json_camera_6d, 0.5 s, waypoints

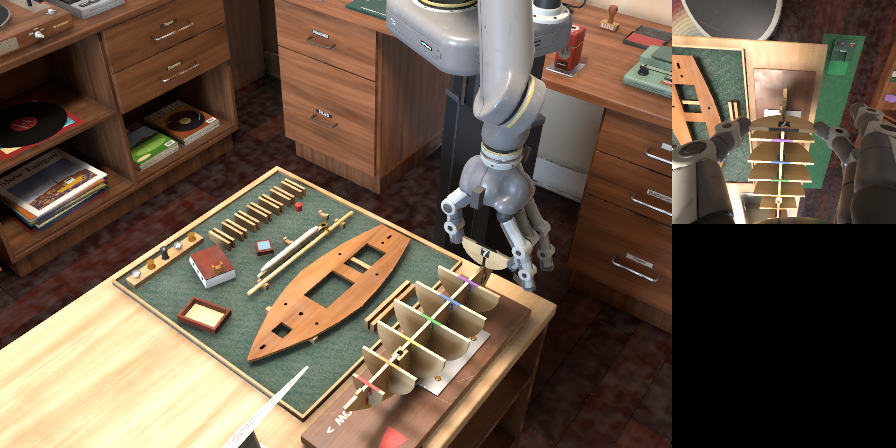R 251 37 1200, 2 77 64, 77 40 -50, 84, tips 0 -57 176, 30 95 176, 0 51 178, -30 94 176. Base. Camera 1806, -2 -76 -64
{"arm": {"position": [0.251, 0.037, 1.200], "rotation": [0.641, -0.498, 0.584, 0.767, 0.396, -0.505], "gripper": 0.084, "thumb": [0.000, -0.057, 0.176], "index": [0.030, 0.095, 0.176], "middle": [0.000, 0.051, 0.178], "ring": [-0.030, 0.094, 0.176]}, "base": [0.000, 0.000, 0.000]}

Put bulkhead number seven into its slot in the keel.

{"arm": {"position": [0.252, 0.039, 1.201], "rotation": [0.645, -0.504, 0.575, 0.763, 0.392, -0.513], "gripper": 0.070, "thumb": [0.000, -0.048, 0.176], "index": [0.030, 0.096, 0.176], "middle": [0.000, 0.037, 0.177], "ring": [-0.030, 0.095, 0.176]}, "base": [0.000, 0.000, 0.000]}
